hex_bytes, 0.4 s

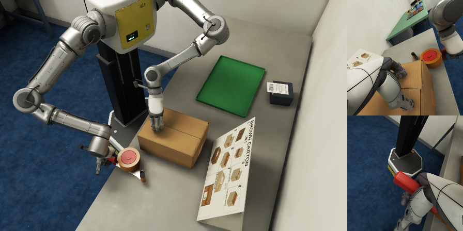R -369 1243 618, -25 91 -34, 30 40 87, 36, tips 9 -11 133, 21 40 119, 5 42 114, -11 41 113. L -101 1062 757, 0 100 -1, -11 1 99, 69, tips 12 -9 134, 25 -94 135, 6 -94 135, -11 -94 131. Base. Camera 1992, -1 80 60, 100 1 0

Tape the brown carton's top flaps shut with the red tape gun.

800800800800800800BA08008008007FE7E67AC8057B175380F7A17518008008008008008003F2800800800800800800800800800800800800800800800
